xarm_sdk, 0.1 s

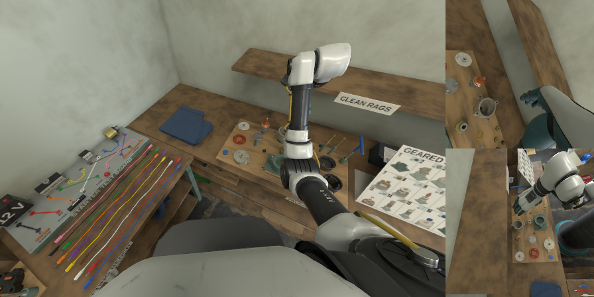R 532 -364 345, -10 -31 -95, 99 -7 -8, 96, tips 15 -12 123, 21 106 124, 4 106 125, -13 107 122, -28 104 102. Base. Head -4 53. Camera 67 -11 717, 59 -4 -81, -7 -100 0
arm.set_servo_cartesian([532.4, -364.3, 344.7, -175.3, 18.1, 87.5])
arm.set_gripper_position(850)
arm.move_thumb(15.0, -12.1, 123.1)
arm.move_index(21.1, 105.7, 124.2)
arm.move_middle(4.0, 106.3, 125.3)
arm.move_ring(-12.5, 106.7, 121.6)
arm.move_little(-28.1, 104.4, 102.2)
base.move(0.0, 0.0, 0.0)
head.move(-4.3, 53.4)

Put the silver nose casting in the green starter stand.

arm.set_servo_cartesian([533.5, -364.0, 344.3, -175.3, 18.1, 87.6])
arm.move_thumb(14.9, -12.0, 123.1)
base.move(-0.4, -7.7, 3.1)
